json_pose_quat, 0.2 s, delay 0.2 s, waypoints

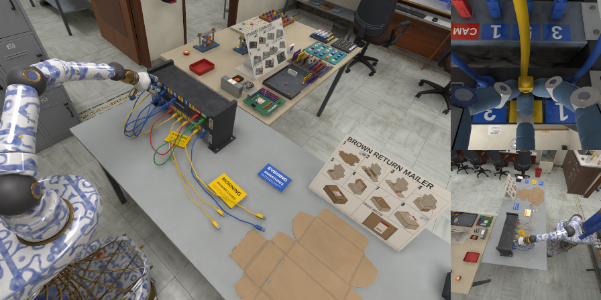R 736 311 187, 75 0 -66, 33 87 37, 6, tips 0 -14 145, 13 7 146, -4 1 145. Base. Camera 167 -582 944, 52 38 -77, 67 -74 8
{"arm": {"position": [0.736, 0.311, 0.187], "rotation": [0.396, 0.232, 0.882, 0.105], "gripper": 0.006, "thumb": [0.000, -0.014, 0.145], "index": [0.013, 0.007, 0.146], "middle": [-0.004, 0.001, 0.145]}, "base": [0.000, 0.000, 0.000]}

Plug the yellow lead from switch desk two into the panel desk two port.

{"arm": {"position": [0.725, 0.311, 0.185], "gripper": 0.011, "thumb": [0.000, -0.016, 0.145], "index": [0.016, 0.008, 0.146], "middle": [-0.006, 0.002, 0.145]}}
